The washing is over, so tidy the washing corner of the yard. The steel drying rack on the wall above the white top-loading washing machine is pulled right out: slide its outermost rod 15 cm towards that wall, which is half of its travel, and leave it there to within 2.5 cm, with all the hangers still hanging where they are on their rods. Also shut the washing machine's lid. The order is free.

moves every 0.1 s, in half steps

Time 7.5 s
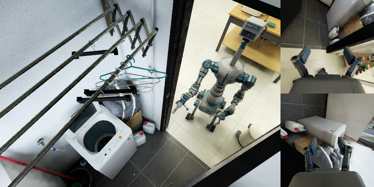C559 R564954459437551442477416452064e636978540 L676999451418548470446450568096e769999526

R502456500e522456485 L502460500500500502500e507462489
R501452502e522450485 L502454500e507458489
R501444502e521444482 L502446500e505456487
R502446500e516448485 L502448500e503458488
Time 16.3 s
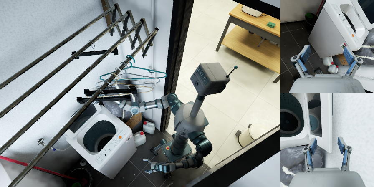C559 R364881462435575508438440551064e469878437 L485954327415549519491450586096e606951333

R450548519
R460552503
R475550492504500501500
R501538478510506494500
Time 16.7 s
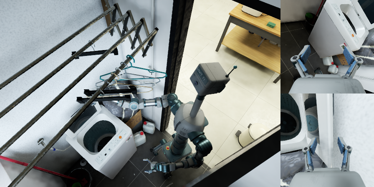C559 R356892463435576508438441552064e468873444 L485954327415549519491450586096e606951333

R528526468517512490500
R551512459519516488500
R564506456522520485500
R573508454525522483500
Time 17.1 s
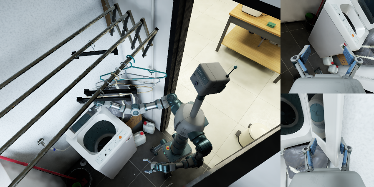C559 R367896455446579529439439551064e470881434 L485954326415549519491450586096e606951333

R580512452528522486500
R581522446529522493500
R580532443529520499500
R580546441528516503500
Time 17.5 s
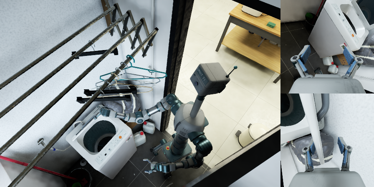C559 R383902444455573552444432547064e477897422 L485954326415549519491450586096e606951333

R578556443525512506500
R573564446518508509500
R568570449514504512500e568584484
R561576451511498515500
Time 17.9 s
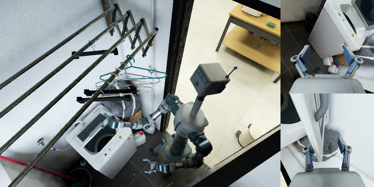C559 R398917432452561563452422540064e492916415 L485954326415549519491450586096e606951333

R555584454506494516500
R545588458502488515500
R536592461499484514500
R528590470497482514500
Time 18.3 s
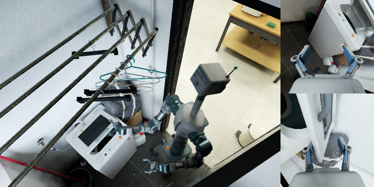C559 R406935425441555559458416535064e509932416 L485954326415549519491450586096e606951333

R522590479495482511500
R518584486492480508500
R517576490490480508500e545532534
R522562487492480508500e545528536
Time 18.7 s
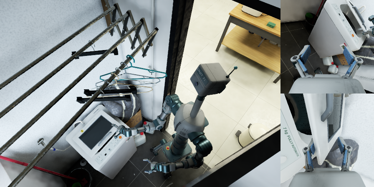C559 R410956421428552546460415534064e522941422 L485954326415549519491450586096e606951333

R527546482492478508500
R535520476488476507500
R540494473486478505500
R532470477484484498500
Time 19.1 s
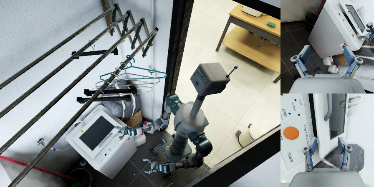C559 R417959416420552530459416534064e533946427 L485954326415549519491450586096e606951333

R517456488483488492500
R494460507485494486500
R478472523487498485460
R472494528491500487460
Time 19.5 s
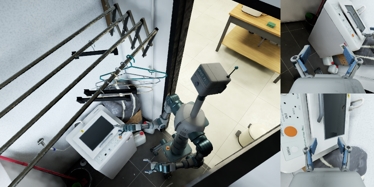C559 R415953417423560521451423541063e530945427 L485954326415549519491450586096e606951333

R475516527494502490460e468494515
R483530520497502495460
R489536512499500498466
R496538507
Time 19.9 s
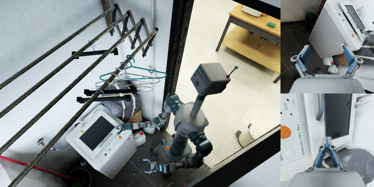C559 R411960421426565520447427543000e526945429 L485954326415549519491450586096e606951333

R499534506
R499532504
R500530502
R499536504499500498500
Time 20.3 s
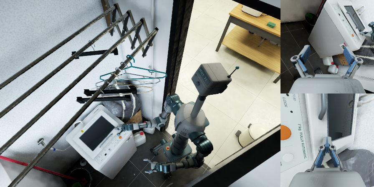C559 R411965421425563520448426543000e527945430 L486954326415548519491450586096e606951333

R499536504
R500528502
hold
hold
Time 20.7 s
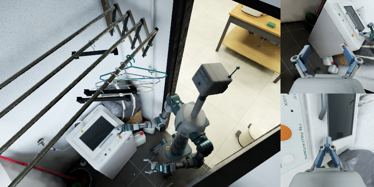C559 R410966421425563520449426543000e527945430 L486954326415548519491450586096e606951333

R498496508499498498540e498502510
R497464512500498502540e497502512
R496428517502498509540e496500509
R498402516503498513540e492498506
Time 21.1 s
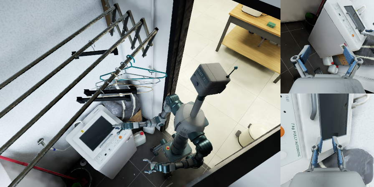C559 R409956424423560519451423541041e526946432 L485954326415549519491450586096e606951333

R502392517502498515534e486496505
R502388515504498516500e483496504
R502386515504498516500e478494505
R504386516504498516500e476492504
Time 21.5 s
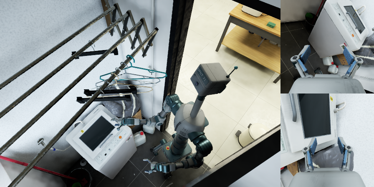C559 R410936427417552520458418539065e523945433 L485954326415549519491450586096e606951333

R508386518504498516500e474490504
R510386517504498517500e470488505
R510386517504498517500e468486505
R512386517504498517500e464484506
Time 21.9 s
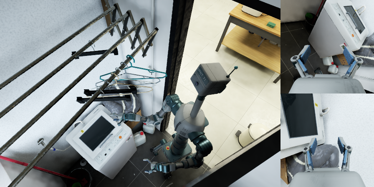C559 R411908431410539519469412535065e517942434 L485954326415549519491450586096e606951333

R514388518506498518500e462480505
R517388516506498518500e460478505
R519388517504498517500e456474504
R521388515504498517500e454472503
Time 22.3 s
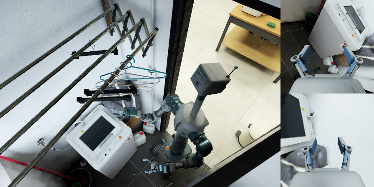C559 R415885435406527519480407532065e509938435 L485954326415549519491450586096e606951333

R522386518506498518500e452468505
R525388516506498518500e452466505
R527390517506498518500e452462505
R531388516505498520500e450458502
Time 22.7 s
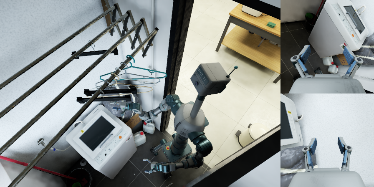C559 R420861438403513518492404527065e498930436 L485954326415549519491450586096e606951333

R533388516505498520500e450454504
R533390516505498520500e450450504
R535390517505498520500e452444505
R539392518505498520500e453444505
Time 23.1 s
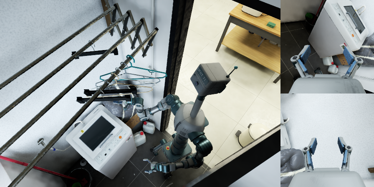C559 R427838442401499517506403523065e487919437 L485954326415549519491450586096e606951333

R543392517505498520500e453438505
R543394517505500520500e455434506
R548394516507500520500e459430507
R552394517507498520500e464428506
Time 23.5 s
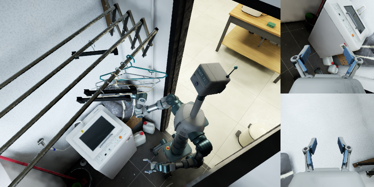C559 R436815445403484516519404519065e477904438 L485954326415549519491450586096e606951333

R553396517507498520500e468426506
R558400516507500520500e471424507
R560402515507500522500e477424509
R562402515507498522500e481420510
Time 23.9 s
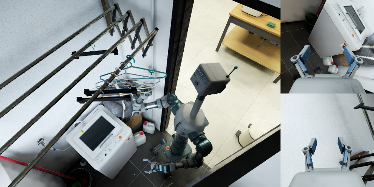C559 R448794449406468514534407514065e470887440 L485954326415549519491450586096e606951333

R566406516507498520500e484420508
R570408515507500520500e487422511
R573408514507500522500
R575410514507500522500
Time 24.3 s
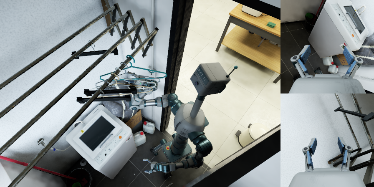C559 R462775453412454512547412510065e467868442 L485954326415549519491450586096e606951333

R577412515507500520500
R579414515507500520500e505420514
R581414514507500520500e511418515
R582418512507500520500e516422512
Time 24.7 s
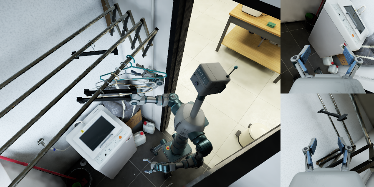C559 R479756456420441509559420505065e469848444 L485954327415549519491450586096e606951333

R583418512507500520500
R584420510510500519500
R584420508508500516500
R585420506508500516500
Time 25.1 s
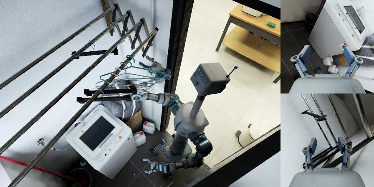C559 R496740458428431505569427500065e475830446 L485954327415549519491450586096e606951333

R587420507509500515500e541422510
R586420502508500510500e549420512
R582420500507500506500
R577416498507502504500
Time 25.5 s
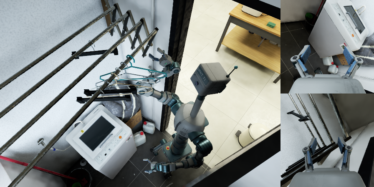C559 R512725459432427502573432497065e486811447 L485954327415549519491450586096e606951333

R565410495509504496500
R549408492509506488500
R524414487509514480500
R500426482510520478500
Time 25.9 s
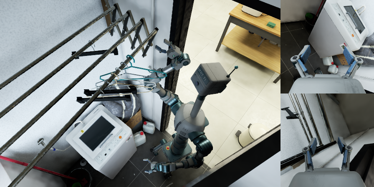C559 R522704457424435502564424486065e504795448 L485954326415549519491450586096e606951333

R480446479510522478500
R466462479507524479500
R464472481506524483500e523488499
R469478484505520487500e515492499
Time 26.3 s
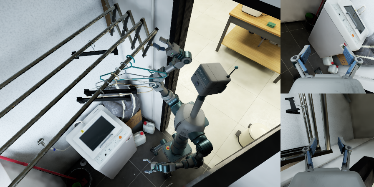C559 R516697453417446511550418473065e513789448 L485954326415549519491450586096e606951333

R482488491504510491500
hold
R502498500500500500500
hold
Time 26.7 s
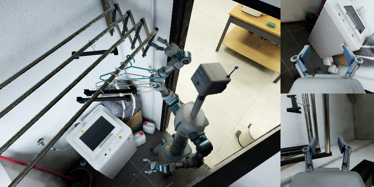C559 R514696452415449514545416469065e515788448 L485954326415549519491450586096e606951333

R500496502500500500484
R489490502
R476482504
R468478505
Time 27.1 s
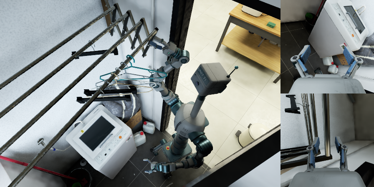C559 R509693452415449514545416469049e514789447 L485954326415549519491450586096e606951333

R466476506
R468476506
R470478505
R476482504500502502500
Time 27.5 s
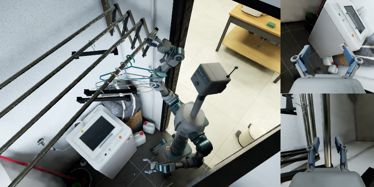C559 R502689453415449514545416469049e515788448 L485954326415549519491450586096e606951333

R483484504
R491490502
hold
hold
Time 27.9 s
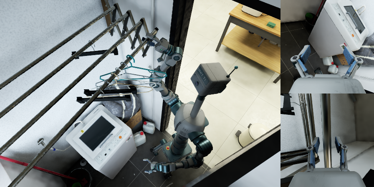C559 R499688454415449515545416469049e515788448 L485954326415549519491450586096e606951333

R504498501500500500460
R502498500500500500460
R502498499500500500460
R504496499500500500469
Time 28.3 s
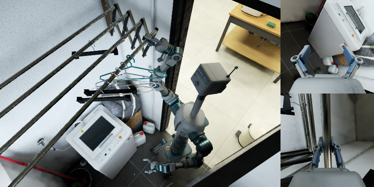C559 R499687454416449515545416469021e515788448 L485954326415549519491450586096e606951333

hold
hold
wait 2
R504498501
R496498509
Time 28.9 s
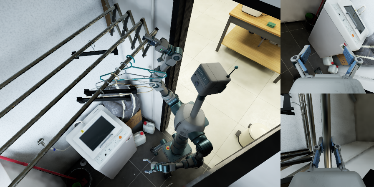C559 R499687454415449515545416469020e515788448 L485954326415549519491450586096e606951333

R485498519
R472498532
R458498545
R447498555
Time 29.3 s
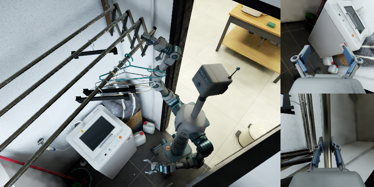C559 R495687457416449515545417469020e512790450 L486954325415548519491450586096e606951333

R440498559
R440498561
R440498559
R443498558
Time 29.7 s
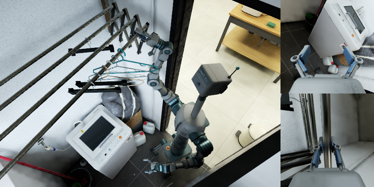C559 R485687467416449515545417469020e509792455 L485954326415548519491450586096e605951333

R445498555e493508529
R450498552
R454498546
R461498540
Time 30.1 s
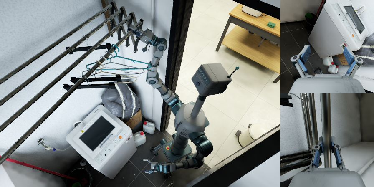C559 R477687475416449515545417469020e508793459 L485954326415548519491450586096e606951333

R467498535
R472498530
R475498527
R486498517
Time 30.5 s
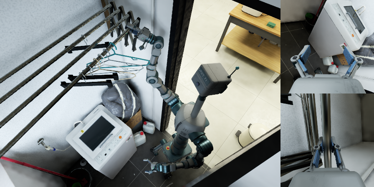C559 R473687479416449515545417469020e508794461 L485954326415548519491450586096e606951333

R493498511500500500535
R496498507
hold
hold
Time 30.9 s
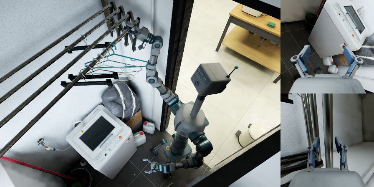C559 R471688480415449515545416469049e508793461 L485954326415549519491450586096e606951333

hold
hold
R509498496
R522504495
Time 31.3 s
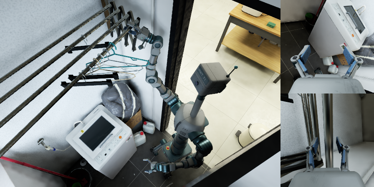C559 R471688480415449515545417469055e508793461 L485954327415549519491450586096e606951333

R535514492500502500500
R550520488498502500500
R560524484496502499500
R565526477492502498500
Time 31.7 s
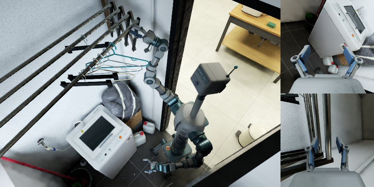C559 R482693478416449517545416470055e504796461 L485954327415549519491450586096e606951333

R569528472491500496500
R568528467487498493500
R565526469485496492500
R559524471487498495500
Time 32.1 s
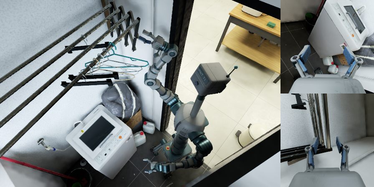C559 R494700472413454520542412478055e505795457 L485954326415549519491450586096e606951333

R549520475491498496500
R529510484
hold
hold
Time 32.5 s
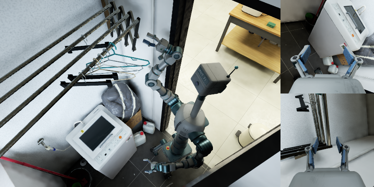C559 R500703469412457521540410481055e506794454 L485954326415549519491450586096e606951333

hold
hold
hold
hold
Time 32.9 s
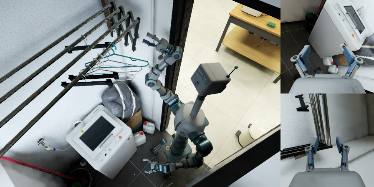C559 R500703469412457521540410481055e506794454 L485954326415549519491450586096e606951333

hold
R504498501498500500500
hold
R504496499500500500500
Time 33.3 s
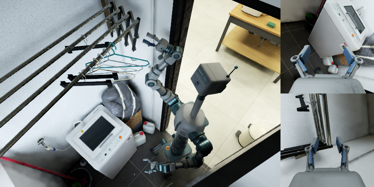C559 R500703469412457521540410482055e506793454 L485954326415549519491450586096e606951333

hold
hold
hold
hold
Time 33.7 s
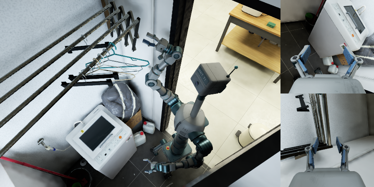C559 R500702469412457521540410482055e506793454 L485954326415549519491450586096e606951333

hold
hold
hold
hold
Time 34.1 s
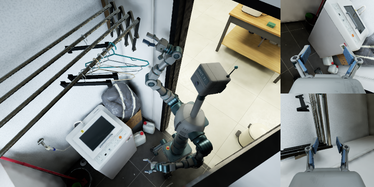C559 R500702469412457521540410482055e506793454 L485954326415549519491450586096e606951333

done
